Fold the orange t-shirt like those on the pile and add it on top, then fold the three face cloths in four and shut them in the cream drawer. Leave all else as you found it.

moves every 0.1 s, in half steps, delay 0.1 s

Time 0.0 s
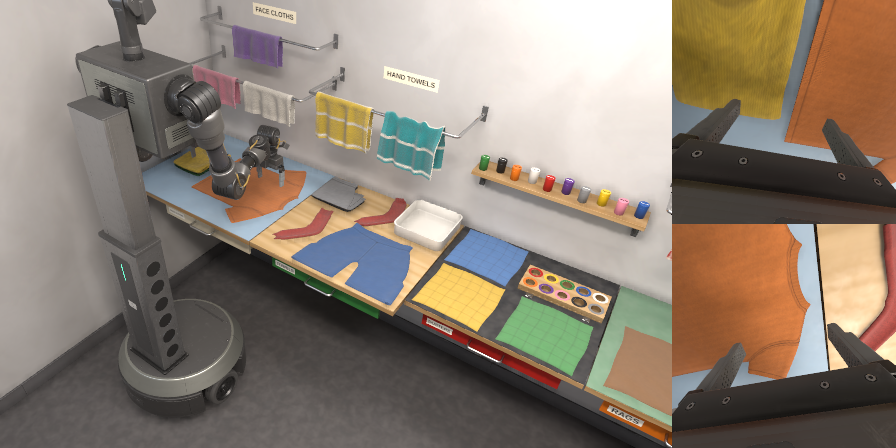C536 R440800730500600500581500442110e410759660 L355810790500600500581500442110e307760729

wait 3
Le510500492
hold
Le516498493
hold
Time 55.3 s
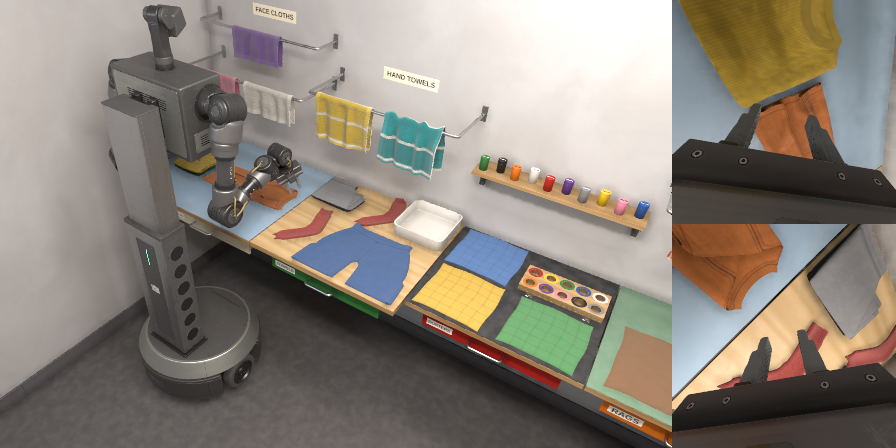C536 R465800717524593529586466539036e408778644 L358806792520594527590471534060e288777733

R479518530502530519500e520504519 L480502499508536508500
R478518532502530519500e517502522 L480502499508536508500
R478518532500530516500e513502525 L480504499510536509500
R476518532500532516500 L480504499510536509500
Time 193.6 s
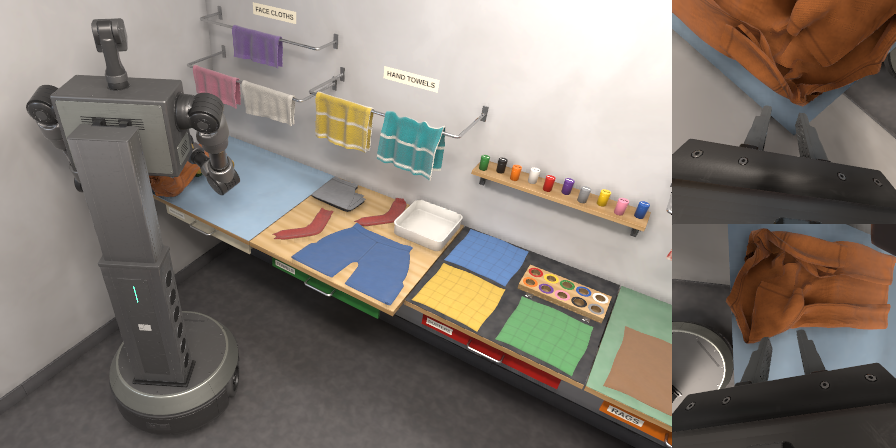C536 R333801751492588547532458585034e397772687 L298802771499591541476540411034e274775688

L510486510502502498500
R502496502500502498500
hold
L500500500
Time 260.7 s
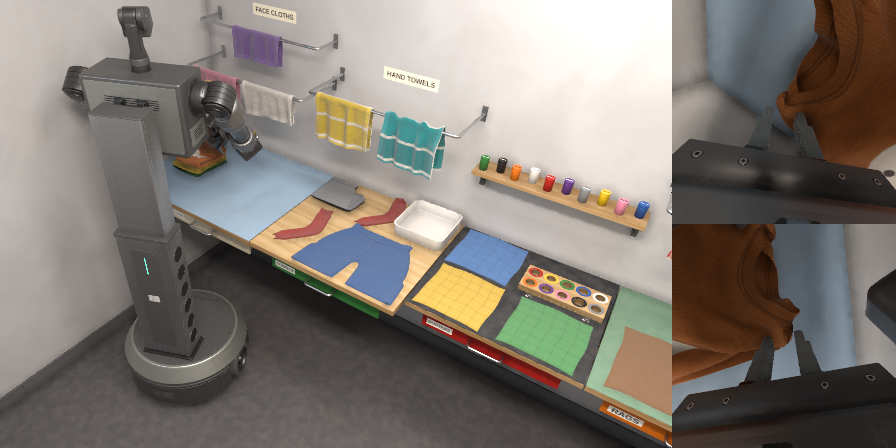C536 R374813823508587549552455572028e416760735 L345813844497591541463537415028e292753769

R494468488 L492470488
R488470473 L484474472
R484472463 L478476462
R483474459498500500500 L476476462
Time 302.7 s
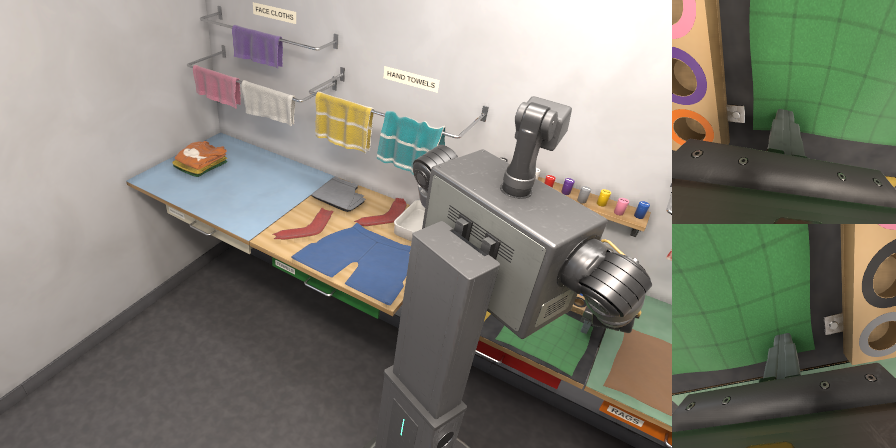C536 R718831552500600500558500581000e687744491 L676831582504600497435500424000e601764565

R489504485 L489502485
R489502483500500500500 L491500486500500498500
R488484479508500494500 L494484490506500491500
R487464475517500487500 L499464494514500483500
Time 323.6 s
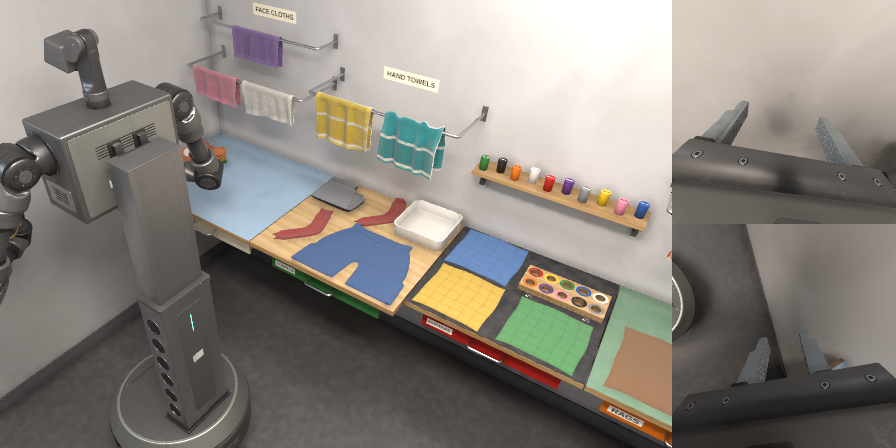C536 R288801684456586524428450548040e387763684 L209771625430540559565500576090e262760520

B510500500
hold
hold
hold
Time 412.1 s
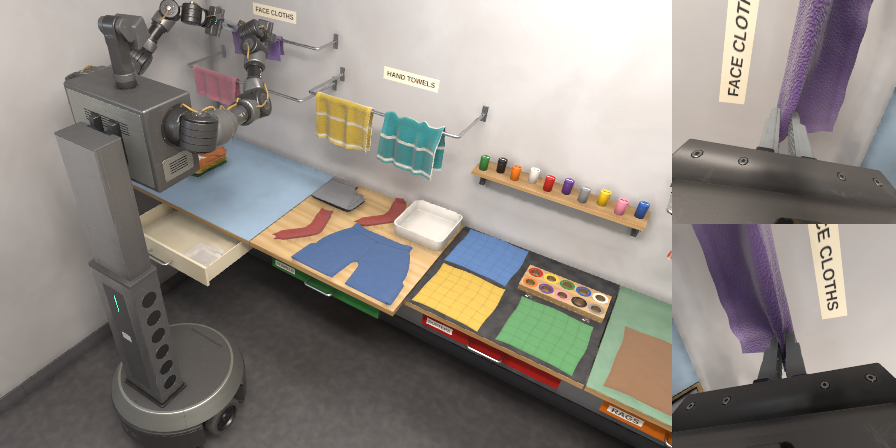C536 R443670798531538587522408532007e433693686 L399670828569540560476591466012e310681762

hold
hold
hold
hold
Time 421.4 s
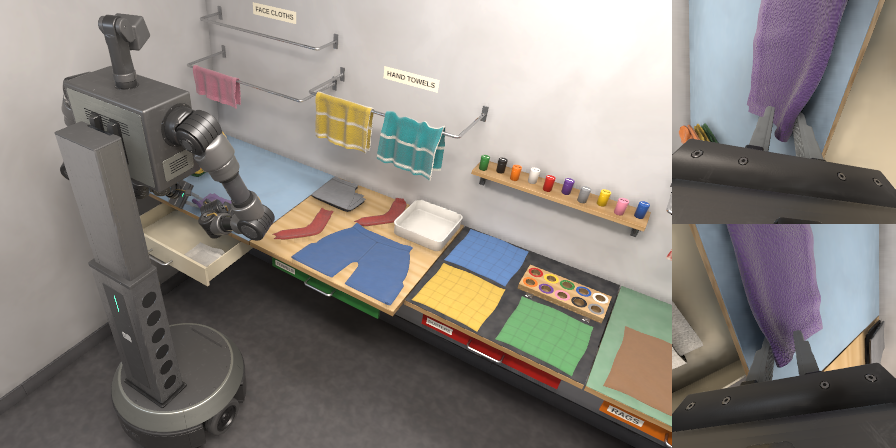C536 R406826693524571566541431559026e439763609 L361826725553571546458569441026e261761689

R485474484498500502500 L487474483497500503500
R498456498493502503500 L499456496495498505500
R506444508491502504500 L505444505492498506500
R505446507491502504500 L505448505494498507500
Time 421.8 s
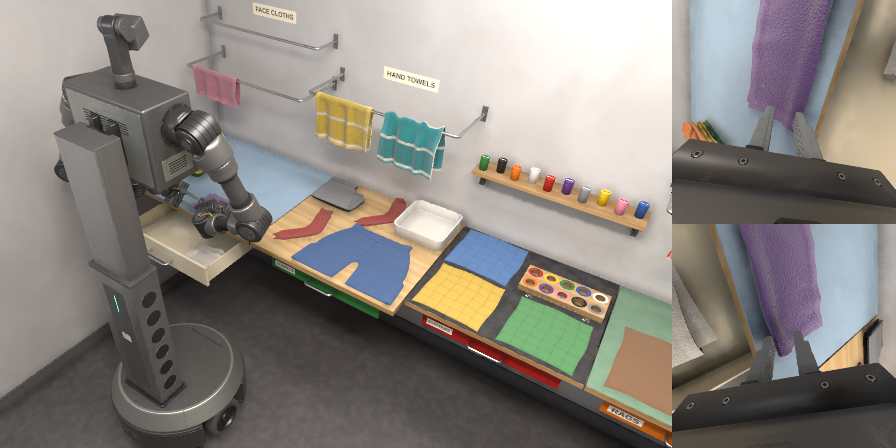C536 R403821689524572565542432560026e438764608 L358820721551573545457567440026e257759688

R501466504495502503500 L501464504
Re503496513
R500498498 L500498500500500500500
hold
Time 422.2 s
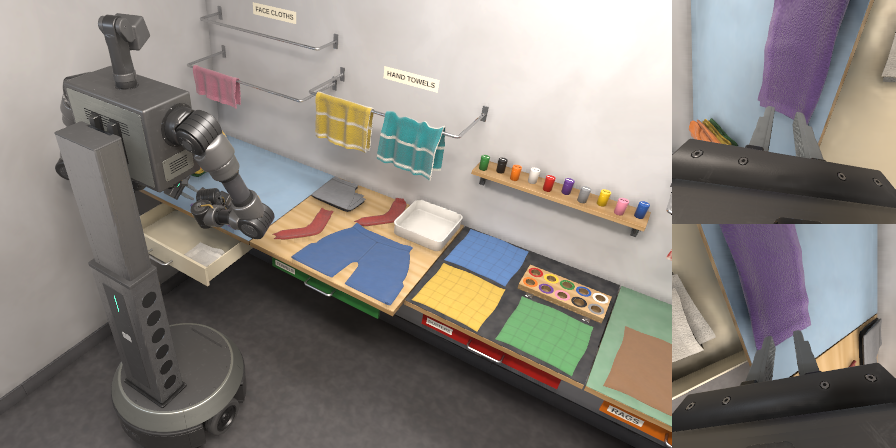C536 R403814690523575562544436562026e440763611 L359813722549576544456564438026e257759690

hold
B500500504
B500500514
B500500530
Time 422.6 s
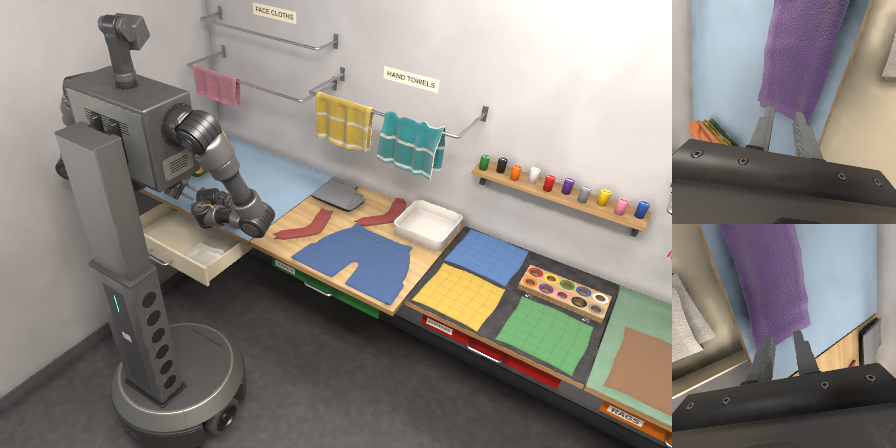C536 R403814690523575562544436562026e440762612 L359813722548576544456564437026e257759689

R498500502 L498500502 B500500546
B500500558
L496500501 B500500568
B500500573
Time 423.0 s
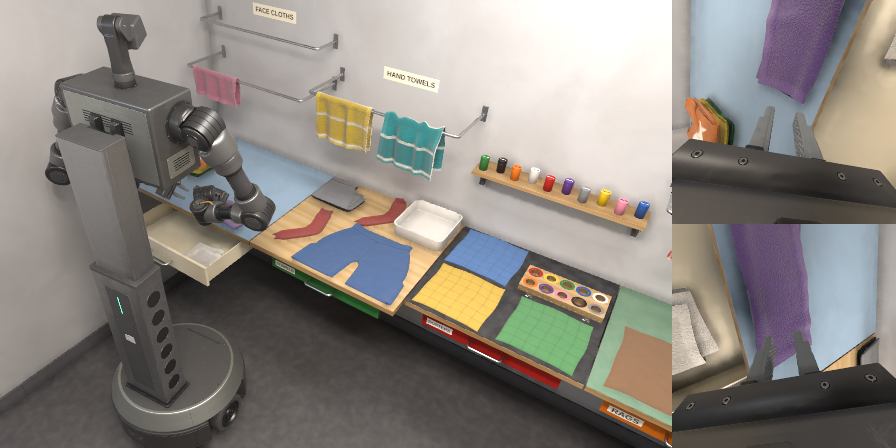C536 R394814697516575564537435567026e440762623 L346813723543576549463564433026e249759679

B500500576
B500500574
R500500500 B500500569
B500500558
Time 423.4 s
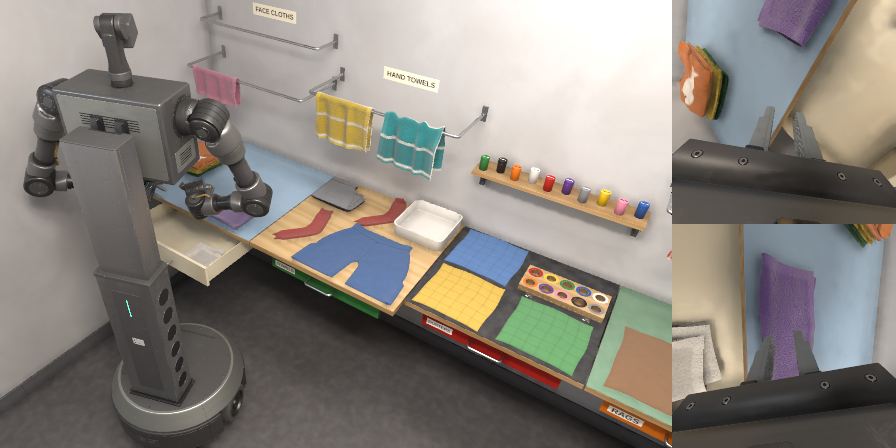C536 R376814706502575566522435573026e436762644 L323813722532576557479564427026e238759658

B500500547
L502500500 B500500533
R502500498 B500500516
L504498501
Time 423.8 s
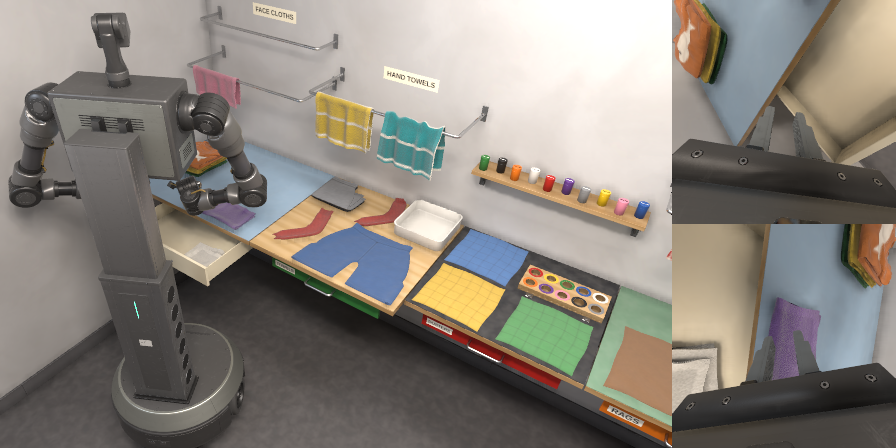C536 R363814710493575565511435576026e432762657 L309813718523576561489564424026e233759643

hold
hold
hold
hold
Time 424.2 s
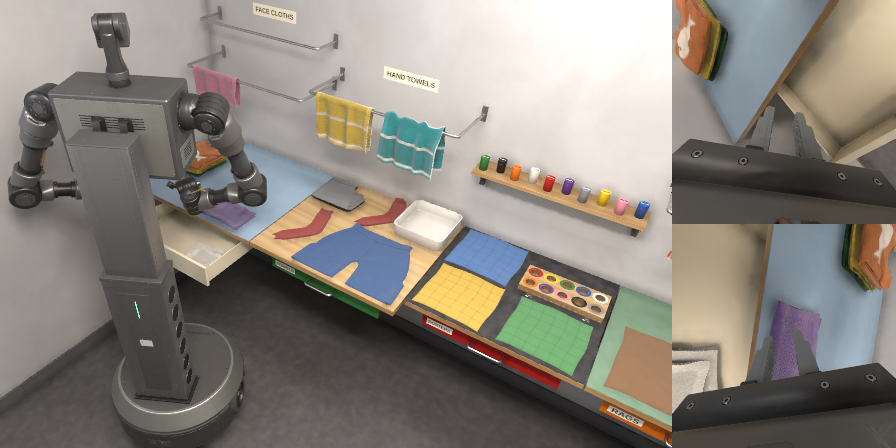C536 R363814710492575565511435576026e432762658 L309813718523576561490564424026e234759643

R496494509503488497510 L510488519504500501519
R494488519505476495500 L520476539506500501500
R492486525508470494500 L527468551508502502500
R492488525508470494500 L525470551508502502500
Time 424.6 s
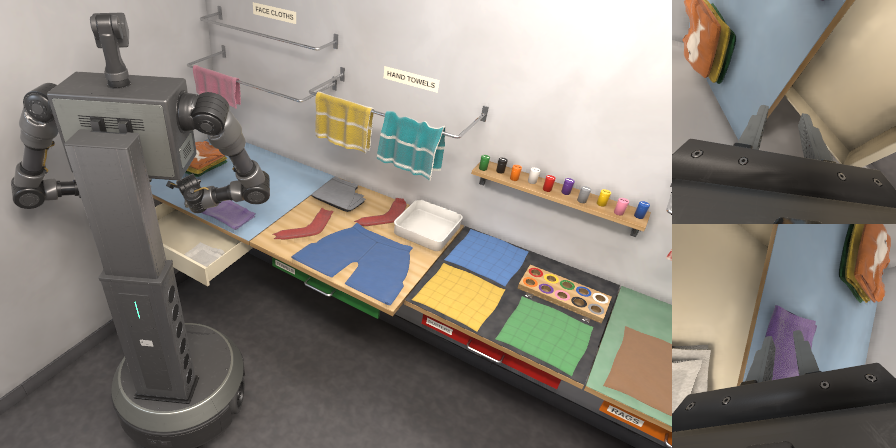C536 R362812713487574566501433575033e435761659 L311810723522574563489566426045e236760645

R488484524508468494500 L525470551510502500500
R492486519506468493500 L523470550510500500500
R500494510502470492500 L524470548510500502500
R511504498498472491500 L524470548508500502500
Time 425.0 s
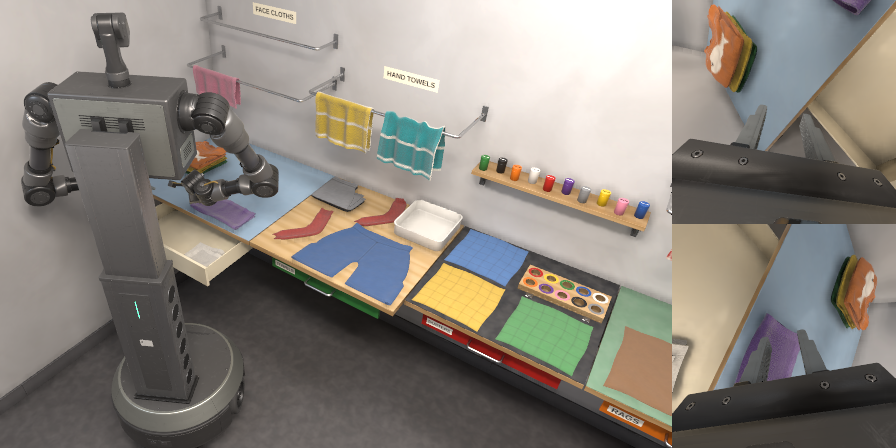C536 R360810717477572566482430570036e442757664 L316804733523570568488571431045e241762651

R518508494496472491500 L525468551508502500500
R518510492494472490500 L525468551510502500500
R516510493494474490500 L524470548510502502500
R519510490494474490500e535470518 L524470548510500502500
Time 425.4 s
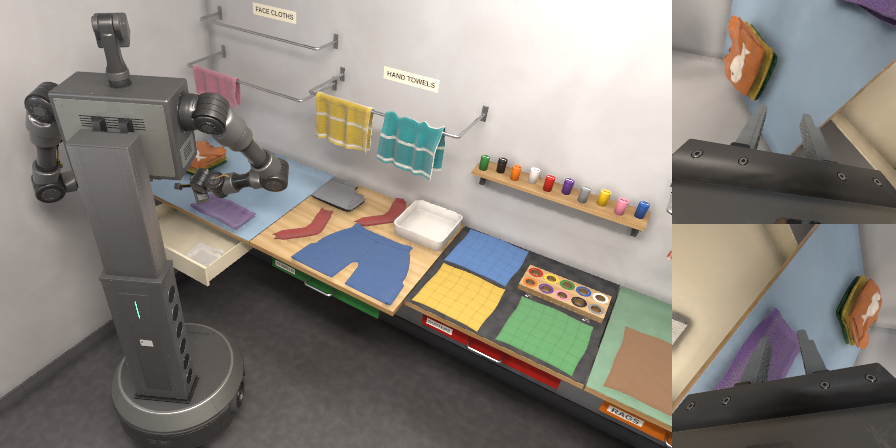C536 R363812716470575559464434566036e451751666 L321798744523566572487575435045e246763658

R534512485491476488500 L523468550508500502500
R548514480487478487500 L526470549508502500500
R559516476485480484500 L525470551508502500500
R559516474485480484500 L524470548510502500500
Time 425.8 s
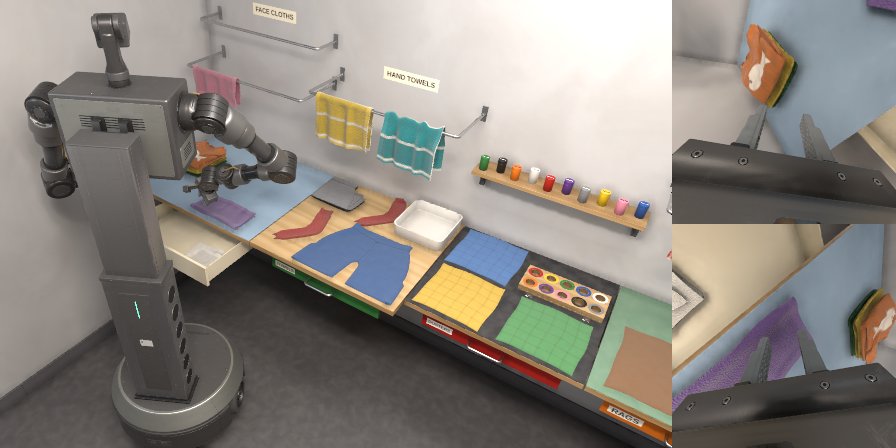C536 R371814713468582548448442563036e458745669 L325792754523562575485579440045e252763666

R559514474486480482500 L524468548510500502500
R560514473486480482500 L524468548508500502500
R574510474484484480500e531460517 L524468548508500502500
R589508471480488479500 L524470548508502500500
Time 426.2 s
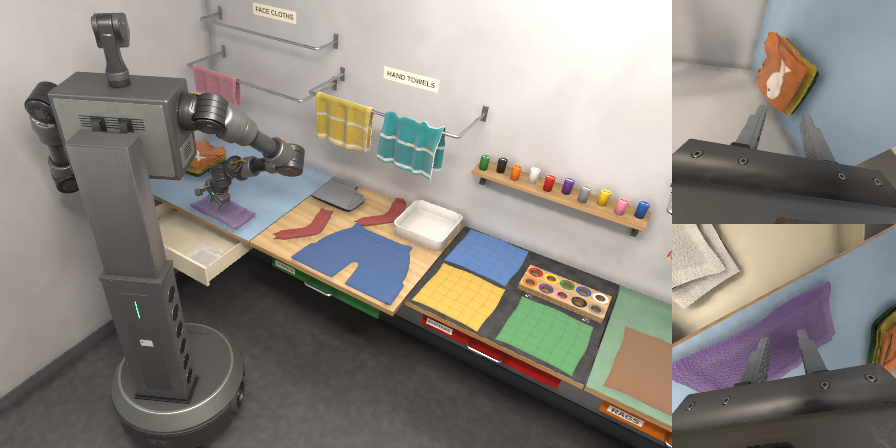C536 R383817708473589536433455560036e465739670 L330785764522557579484582445045e258762673

R597506469481490477500 L526470549510502500500
R600506467481490475500 L523468550510502502500
R597504469481490475500 L524468547510502502500
R593502470481490477500 L523472544508500502500
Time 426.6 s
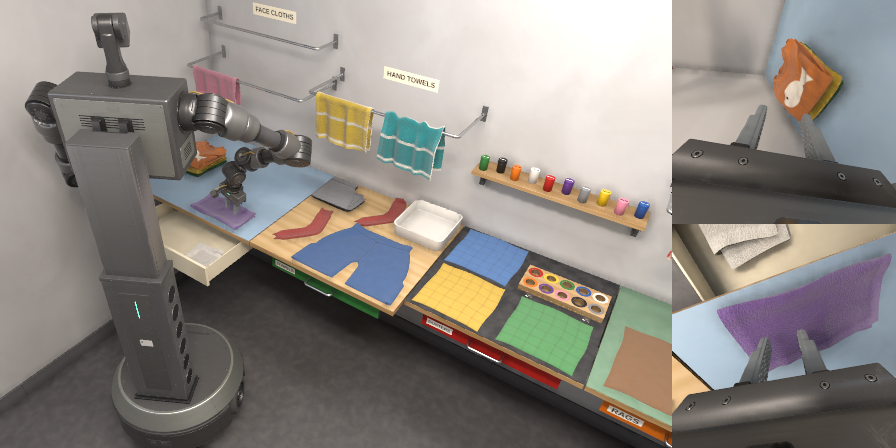C536 R403818702486596523423475559036e472730672 L335779774522552582482585451045e263760681

R562502479487494485500 L516482530
hold
hold
hold
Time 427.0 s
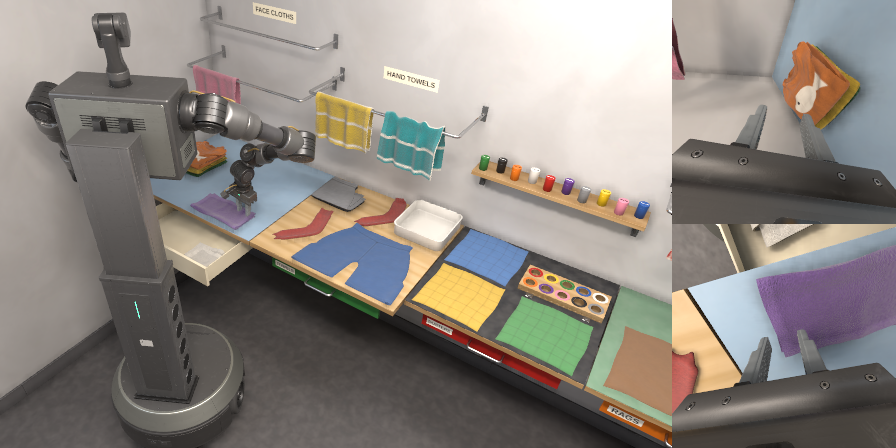C536 R413818699493599516420485558036e475726673 L338776780522550584482586453045e267759686

hold
hold
hold
R500502502
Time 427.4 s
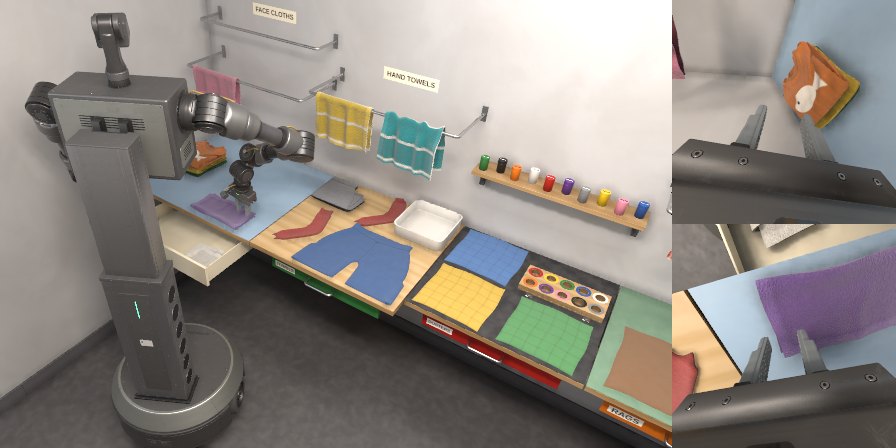C536 R413818699494599516420486558036e475726673 L337776780522550584482586453045e267759685

R500500502
hold
hold
hold
R498530500
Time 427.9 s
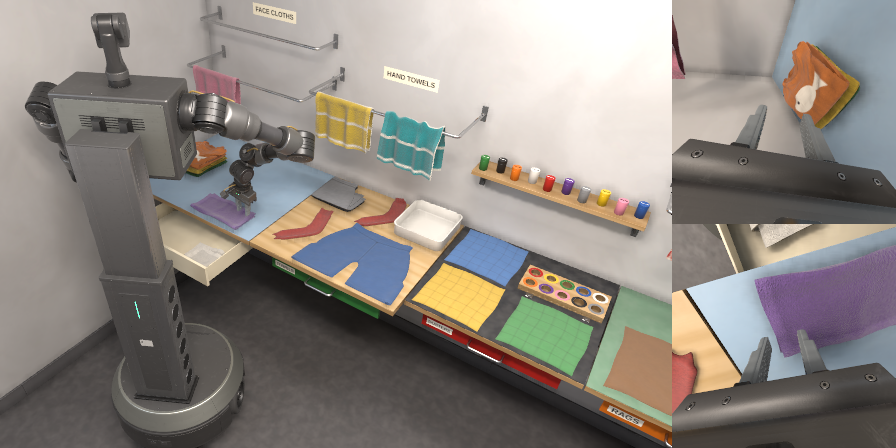C536 R413818699494599516420486558036e475726673 L337776779522550584482586453045e267759685

R496556499e484522496
R495554497e484522498
R498534500500500500500e488514497
R500522500
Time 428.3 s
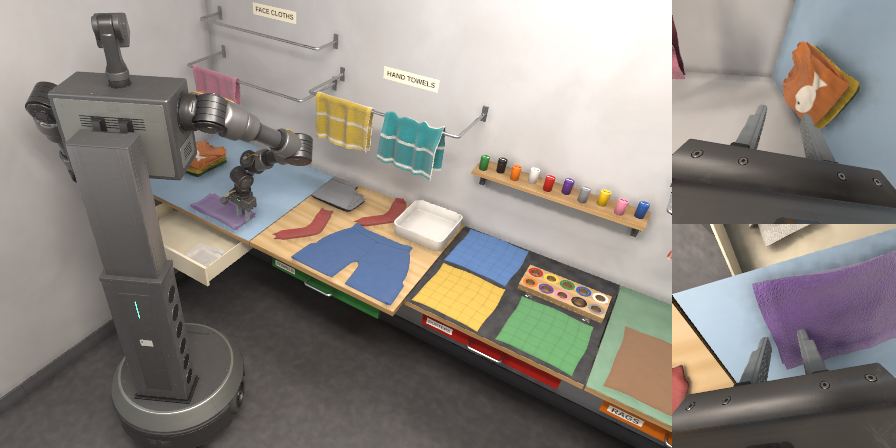C536 R412826699494599515420486558036e472729673 L337776779522550584482586453045e267759685

R500518500
R500512500
R498504500500500500496
R496506501
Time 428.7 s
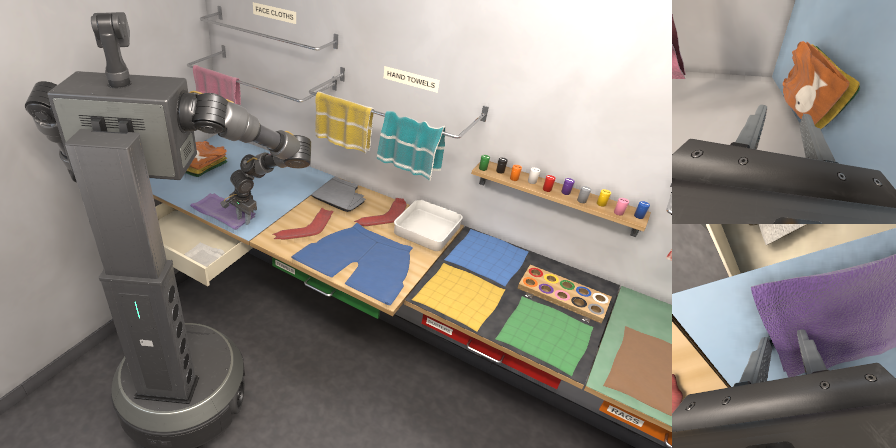C536 R413830699494599515420486558036e471731672 L337776779522550584482586453045e267758685

R493506505
R490506506500500500496
R488504509
R488504508500500500496
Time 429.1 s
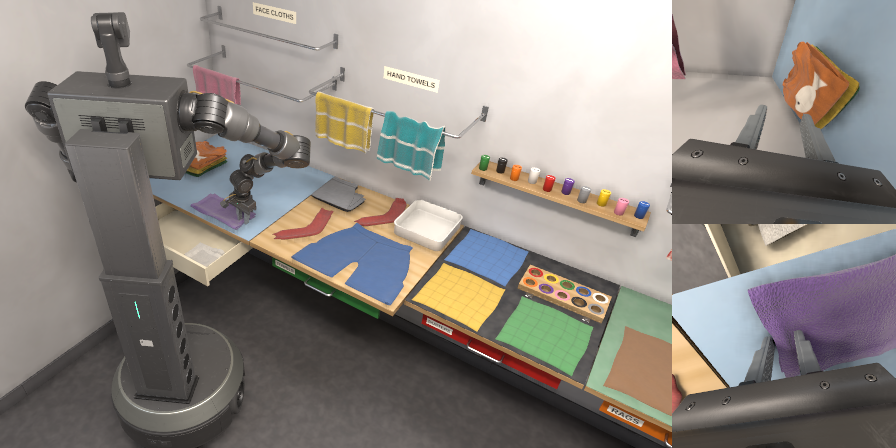C536 R412830700494599515419486558028e470731673 L338776779522550584482586453045e267758685

R488504508
R493504505500500500496
hold
R502504500500500500496
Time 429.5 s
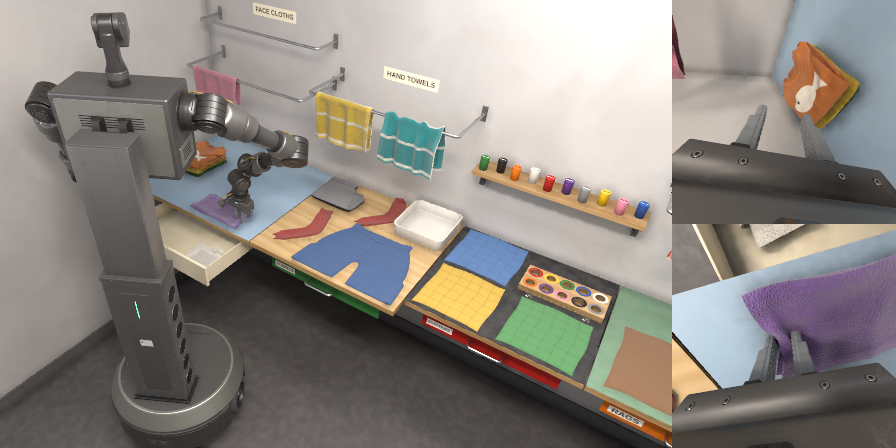C536 R410830701494599515419486558021e469732674 L337776779522550584482586453045e267758685

hold
R502504500500500500496
hold
R502504498498500500496
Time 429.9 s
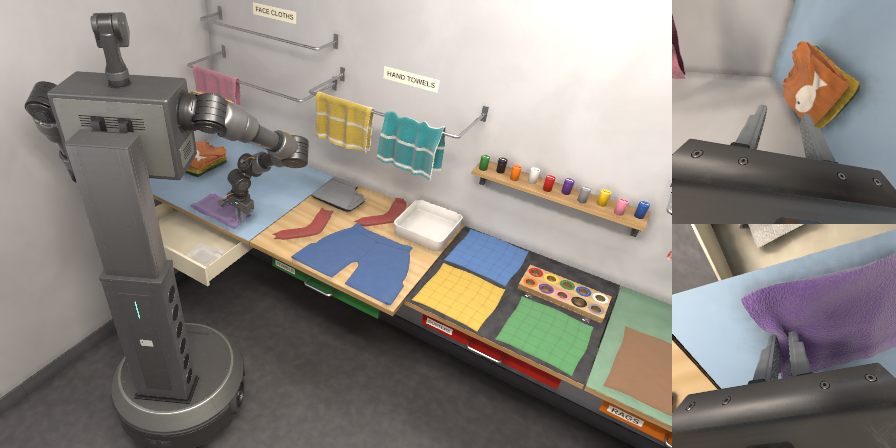C536 R409830701493599516419485557014e469732674 L337776779522550584482586453045e267758685

hold
R502506498500500498497
R502506498500500498500
hold
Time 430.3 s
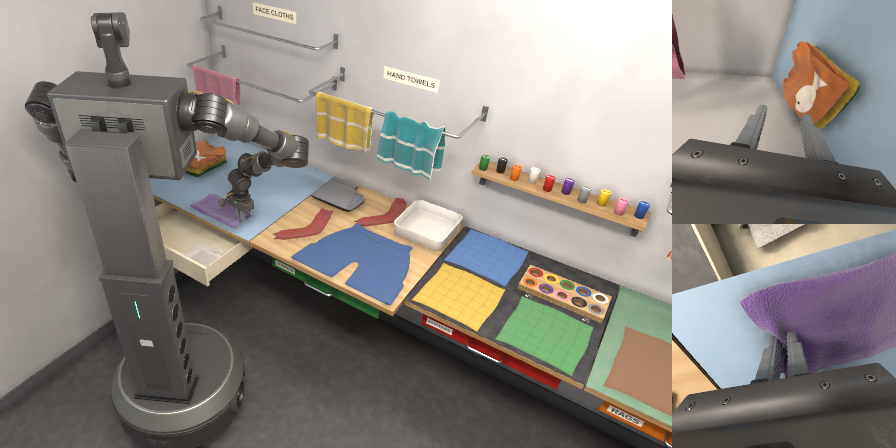C536 R409830701493599515419485557011e469732674 L337776779522550584482586453045e267758685

R502502498
R500490500498500500497
R497480503
R495472505
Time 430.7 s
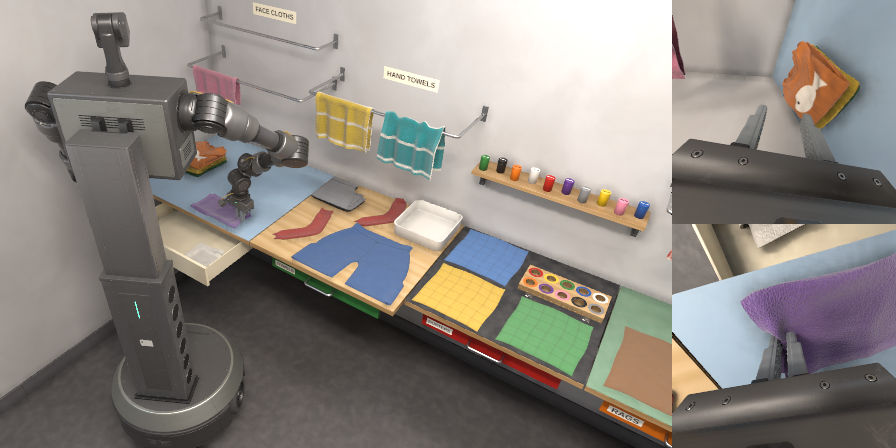C536 R410829701493599515419486557009e469732674 L337776779522550584482586453045e267759685

R488464508
R478450516500500498500
R460438530
R445436543
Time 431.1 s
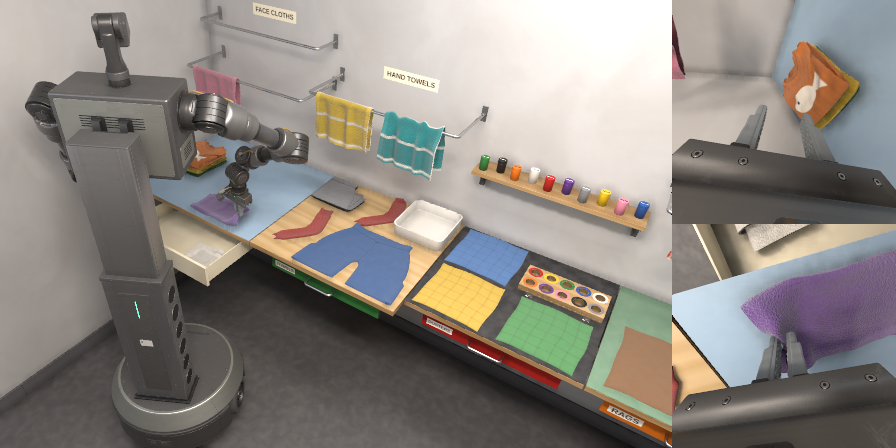C536 R407822703494599515419486558009e469729677 L337776779522550584482586453045e267758685

R436446549498500498500
R438464545
R448480539
R454488533498500500500e448490548
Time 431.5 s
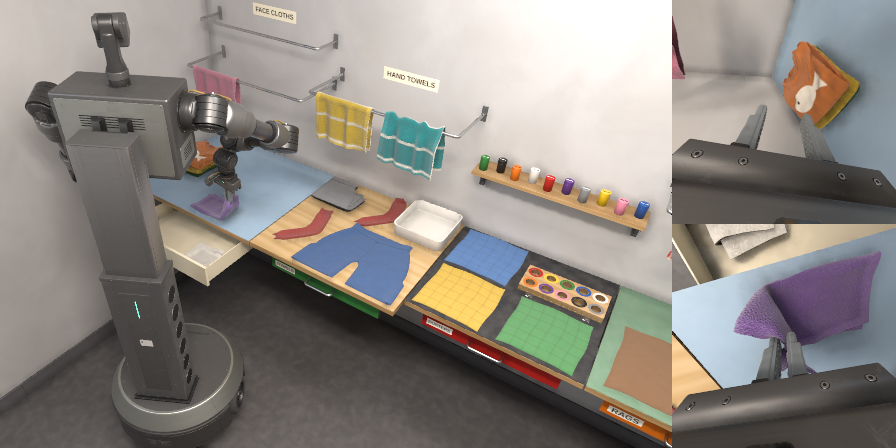C536 R395811712495599515419487558009e458727690 L337776780522550584482586453045e267758685

R451492536498500500500e444478555
R436500549498500498500e425480561
R423514558e411496549
R422530556
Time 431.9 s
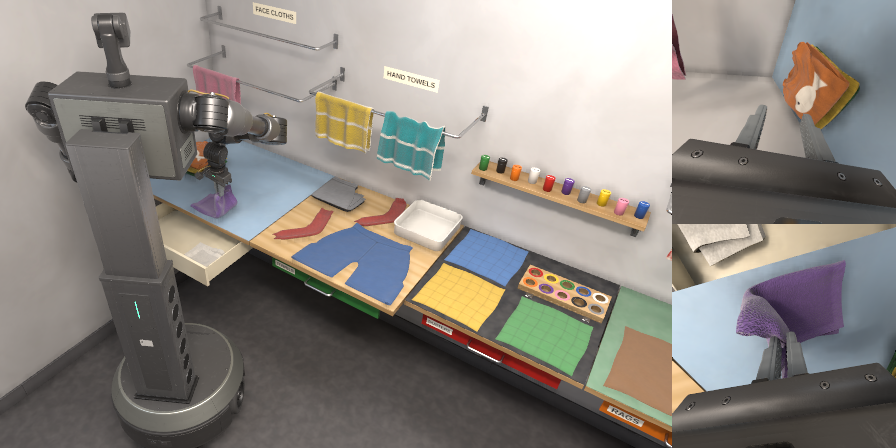C536 R385810719495599514419488558009e446724701 L338776779522550584482586453045e267759685

R436542547
R456550531500500500500
R475548521
R488536509500500500500e476524490
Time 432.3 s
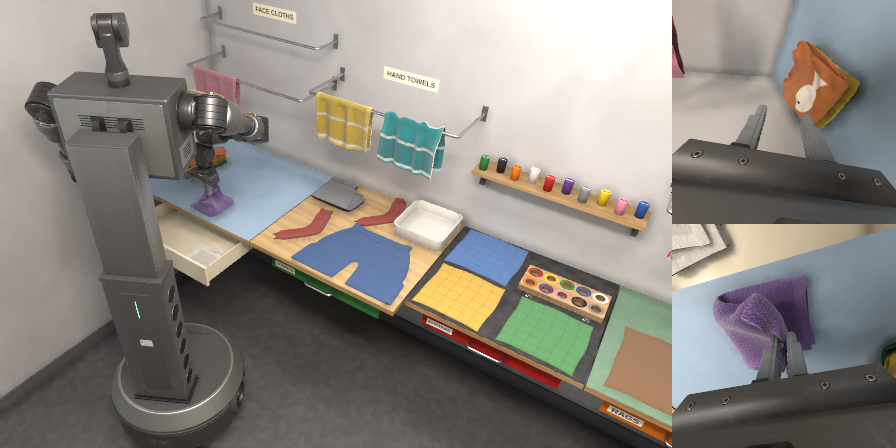C536 R371817729496599513419489558009e429727705 L337776780522550584482586453045e267759685

R495526503
R498522502
R498518502
R498512500
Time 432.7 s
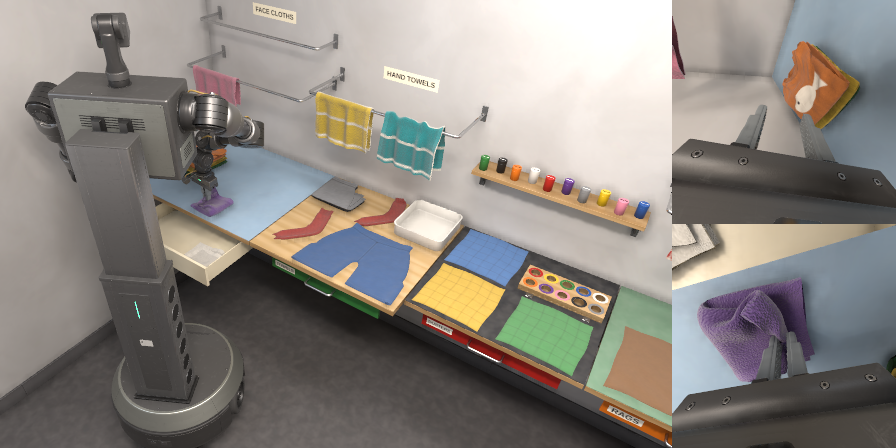C536 R369824731496599513419490558009e426731703 L337776780522550584482586453045e267759685

hold
R500500500
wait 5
R500498498
hold
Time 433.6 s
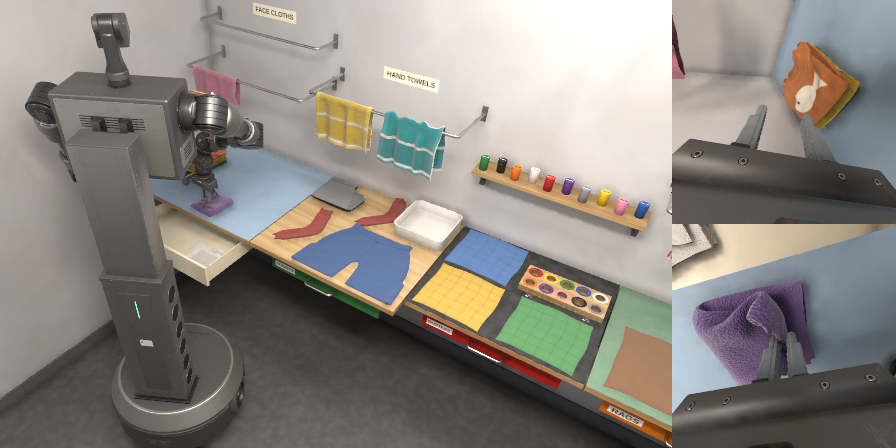C536 R369825731496599513419489558009e425732703 L337776779522550584482586453045e267759685

hold
hold
R498504502
R495506503500500500514
R491504504
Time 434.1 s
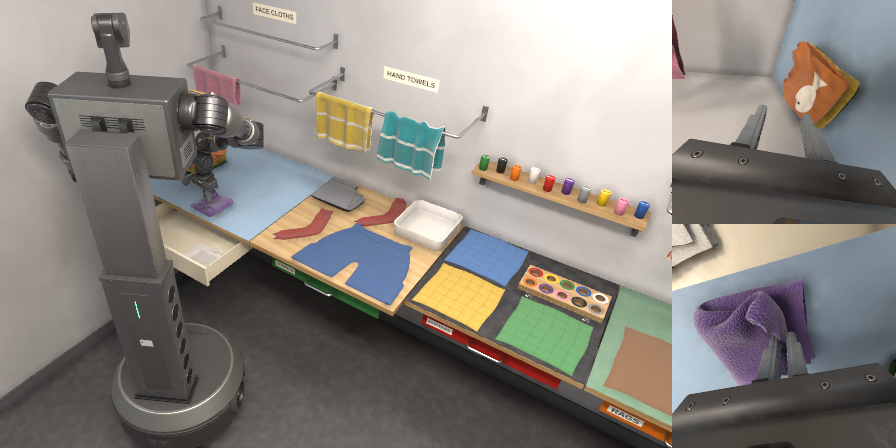C536 R369825731496599513419489558009e425732703 L337776779522550584482586453045e267759685

R488500508500500500527
R485498511
R485496511500500500515
R485496513
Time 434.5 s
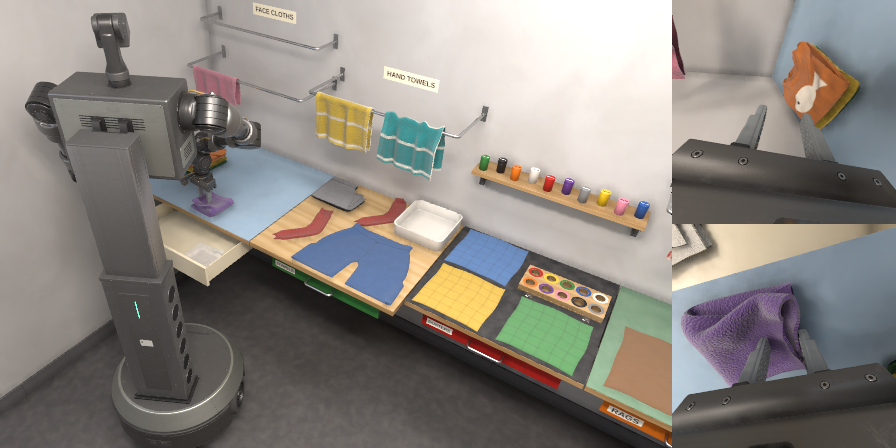C536 R367825732496599513419489558038e423732704 L337776779522550584482586453045e267759685

R487498511
R490498508
hold
hold
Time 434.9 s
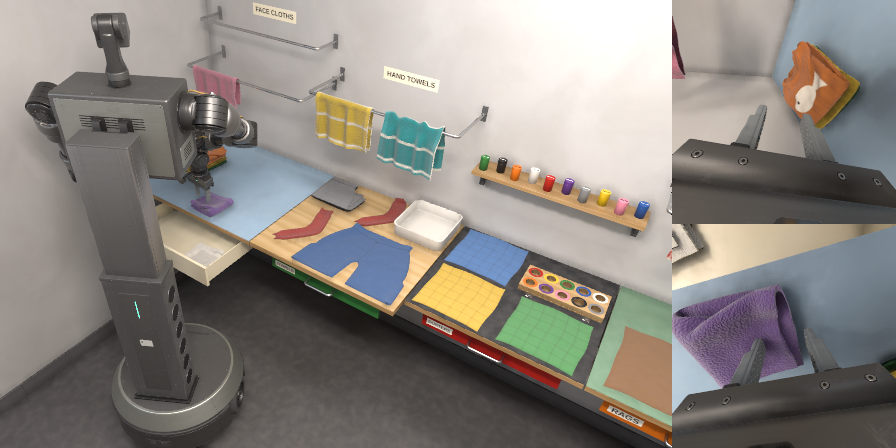C536 R364825734496599513419489558052e419731704 L337776780522550584482586453045e267759685

hold
hold
R500480500
R502460498500500500496
R517458487503502503500
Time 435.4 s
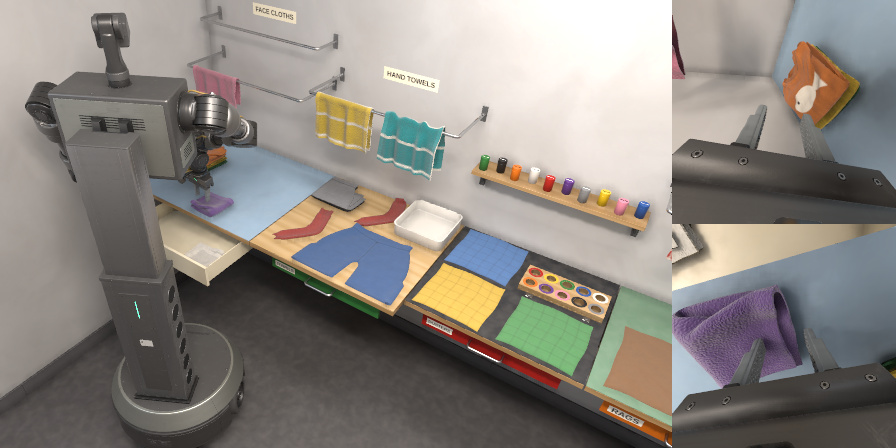C536 R364824734496599513419489558052e420731705 L337776780522550584482586453045e267759685

R537472473506502508500
R549480464509500512500
R552482462509500514500
R552496461508500512500
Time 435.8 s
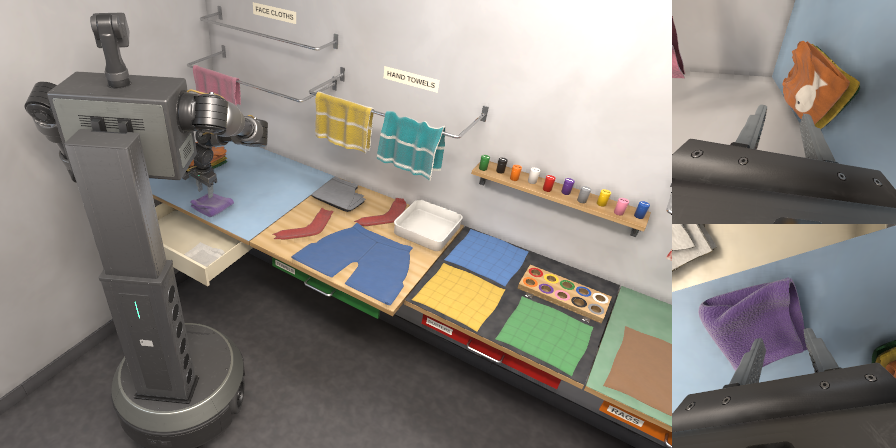C536 R370817730492598517420483557052e433729703 L337776780522550584482586453045e267759685

R552508459508500512500
R555516457509500512500
R554514459509500512500
R537508473
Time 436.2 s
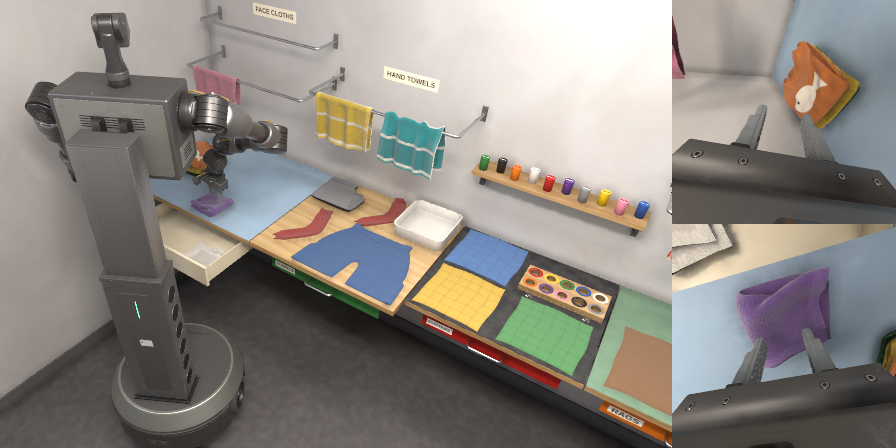C536 R380817722483596523422473556048e451731692 L337776780522550584482586453045e267759685

hold
R498500500500500500497
hold
hold
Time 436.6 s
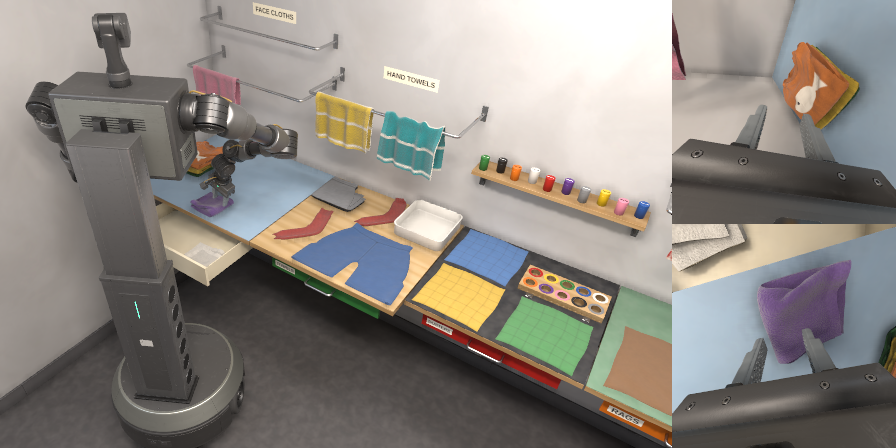C536 R385818719480595525423469556048e458731687 L338776779522550584482586453045e267759685

hold
hold
hold
R502518500
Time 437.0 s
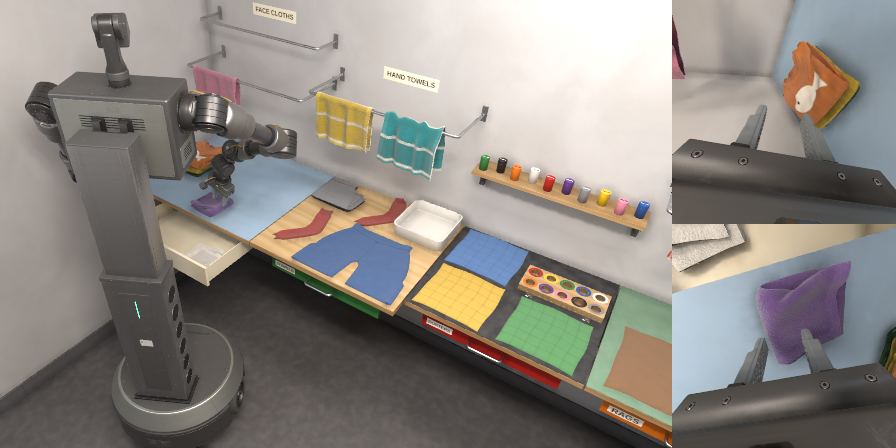C536 R385818718480595525423469556045e458731687 L338776779522550584482586453045e267759685

R504534499
R505540497
R502532498
R500530500
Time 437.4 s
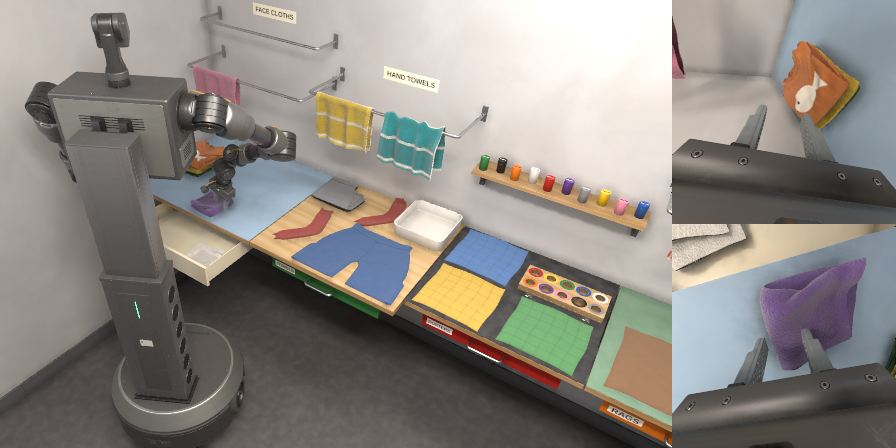C536 R386824719480595525423469556045e457733685 L337776780522550584482586453045e267759685

R500526500
R500516502
R500506500500500500496
R498506502
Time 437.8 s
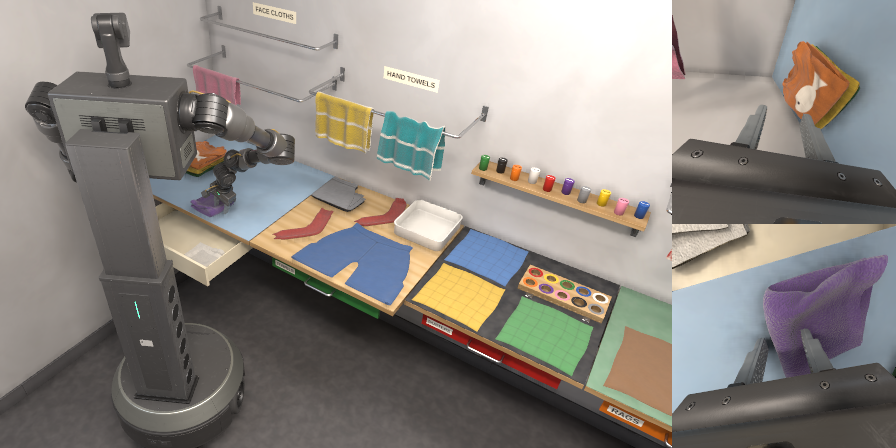C536 R386828719480595525423469556045e456735684 L337776779522550584482586453045e267759685

R493506505e492500506
R488504508502500502496e490500510
R485504511
R487502511502500502496
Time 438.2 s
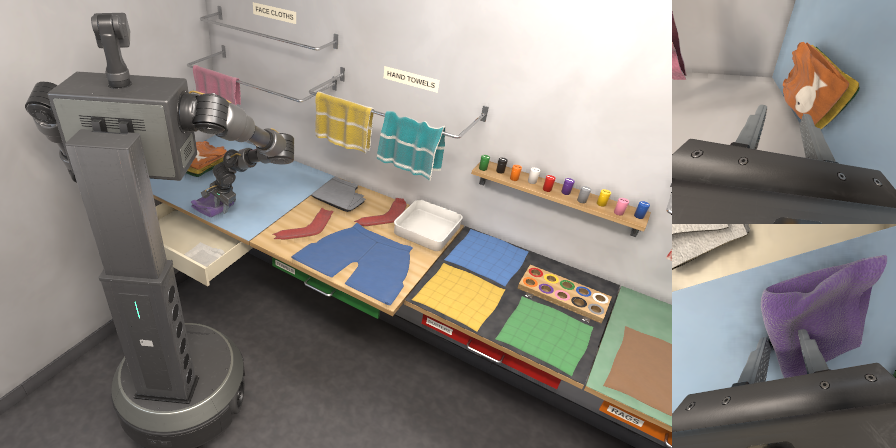C536 R385829719481595525423470556039e455735685 L338776779522550584482586453045e267759685

R483500513502500502500
R490498508500500500496
R492498506
R497498503500500500496
